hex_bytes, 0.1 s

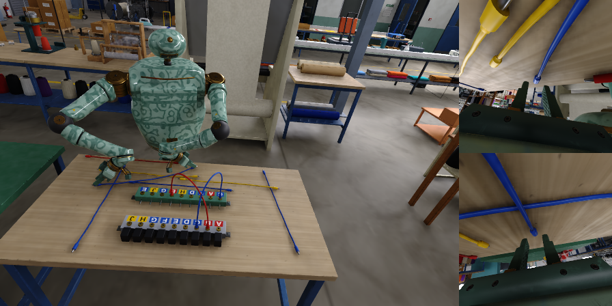R -577 836 910, -70 70 -11, 16 0 -99, 28. L -136 837 1099, 55 70 45, -63 1 77, 28. Base. Camera 870, 5 56 83, 100 -9 0

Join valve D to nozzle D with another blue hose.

82B7FF833800800800BDA8327FE82D800800800BDA800800800
